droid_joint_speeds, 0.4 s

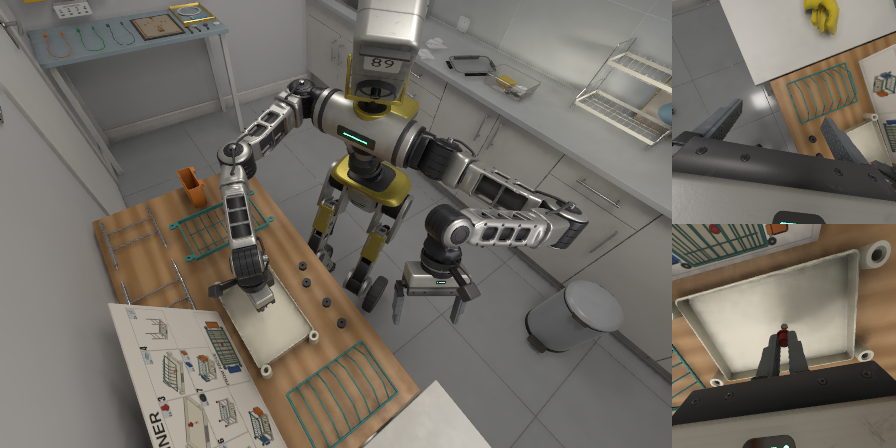R joints 84 2 -91 52 -94 85 -109, 543 -1 63, 0 0 -100, -35 -94 0, 12. L joints 114 73 -95 118 -100 98 -104, 426 365 255, 35 24 -91, 57 -82 0, 110. Torso joints 377. Base. Camera 739 303 852, -54 -28 -79, -55 84 7

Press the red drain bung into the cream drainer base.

[-0.06, -0.01, -0.03, -0.02, -0.03, -0.06, 0.00, 1.00, 0.00, 0.00, 0.00, 0.00, 0.00, 0.00, 0.00, 0.00, 0.000, 0.000, 0.000, 0.000]
